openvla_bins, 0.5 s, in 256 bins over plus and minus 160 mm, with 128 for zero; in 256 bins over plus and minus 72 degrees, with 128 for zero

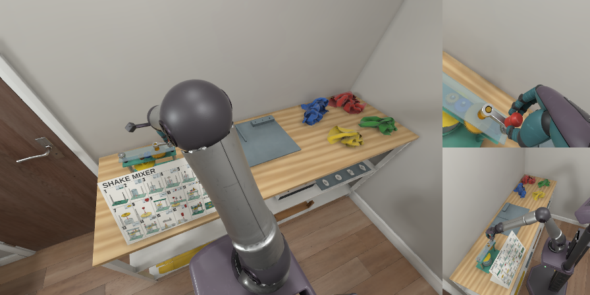R -244 -45 787, -1 62 78, -32 -74 59, 17, tips 15 29 124, 24 60 126, 6 63 125, -10 43 56, -22 42 51. Base. Camera 833, 0 -66 -75

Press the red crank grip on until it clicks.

135 125 102 128 128 128 98 128 122 128 127 137 127 128 134 128 128 127 132 127 128 132 128 128 128
